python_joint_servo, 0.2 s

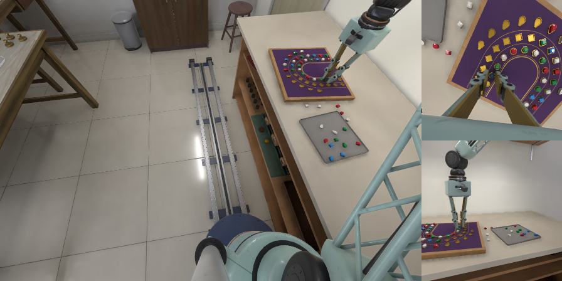R joints -4 46 85 0 49 41, 914 60 48, 0 0 -100, 60 80 0, 21. Torso joints 34. Base. Camera 36 242 625, 41 23 -88, 50 -87 0
arm.servo_j([-0.068, 0.805, 1.479, 0.000, 0.854, 0.714])
arm.gripper.move(0.021)
torso.move(0.034)
base.move(0.000, 0.000, 0.000)

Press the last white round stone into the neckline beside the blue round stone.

arm.servo_j([-0.068, 0.799, 1.479, 0.001, 0.857, 0.713])
arm.gripper.move(0.026)
